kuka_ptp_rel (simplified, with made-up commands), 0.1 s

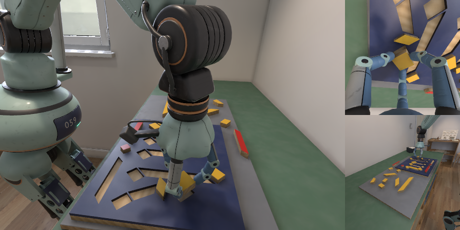R joints 31 47 73 10 56 -113, 507 -300 63, 0 9 -100, 25 96 9, 38, tips 0 -27 146, 23 13 146, -24 14 146. Torso joints 277. Base. Camera 514 -565 324, -10 90 -43, 99 12 2

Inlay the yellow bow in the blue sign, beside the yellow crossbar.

PTP_REL {A1 0.04, A2 0.16, A3 0.14, A4 0.23, A5 -0.36, A6 -0.42}
GRIP(22.7)
